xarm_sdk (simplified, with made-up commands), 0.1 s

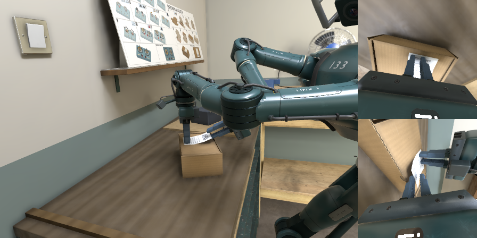R 453 -42 902, 89 -9 -45, 46 12 88, 14. L 539 -15 888, 1 1 -100, 27 -96 0, 15. Base. Camera 374 729 1165, 24 -94 -26, -97 -23 -7
right.set_servo_cartesian([453.1, -41.6, 902.1, 116.9, 8.6, 88.8])
right.set_gripper_position(110)
left.set_servo_cartesian([538.7, -14.7, 887.7, -179.8, -0.9, 15.5])
left.set_gripper_position(114)
base.move(0.0, 0.0, 0.0)

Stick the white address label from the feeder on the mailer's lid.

right.set_servo_cartesian([453.8, -41.8, 902.1, 116.9, 8.6, 88.7])
left.set_servo_cartesian([539.0, -14.7, 884.2, -179.7, -0.7, 15.4])
left.set_gripper_position(116)
base.move(0.0, -0.1, 0.0)
